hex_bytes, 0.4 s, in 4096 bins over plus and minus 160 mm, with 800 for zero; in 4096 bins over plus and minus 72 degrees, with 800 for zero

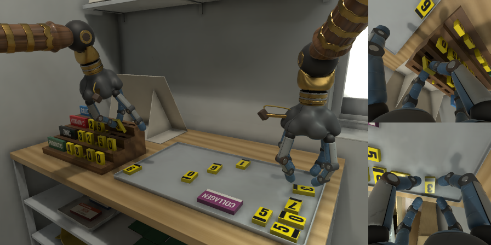R 297 316 601, -1 100 0, 92 1 39, 58, tips 0 -39 179, 39 0 179, 0 38 179, -39 0 179. L -231 231 827, 18 93 32, -52 37 -77, 7, tips 0 13 179, 116 0 177, 0 -14 179, -116 0 177. Base. Camera 377, -1 28 96, 100 2 0

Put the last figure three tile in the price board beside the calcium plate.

7D682E8337FD7FE808B3D8008008008008008008008008008008008008038088318077FF808FFF800800800800800800800800800800800800800800800
